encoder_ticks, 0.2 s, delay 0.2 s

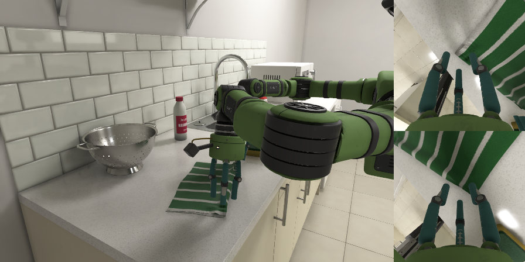R joints 87 15 -84 88 -84 71 -7, 477 91 52, -1 44 -90, 98 -19 -11, 44. L joints 100 66 -97 118 89 -103 -43, 399 329 51, -5 23 -97, 100 -7 -7, 44. Torso joints 697. Camera 151 819 383, 52 -80 -30, -84 -54 -2
3037,2223,1097,3047,1092,2852,1972,44,3189,2801,948,3392,3062,879,1554,44,697

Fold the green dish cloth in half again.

3111,2090,1040,3033,989,2879,1974,44,3172,2724,981,3293,3046,945,1645,44,697
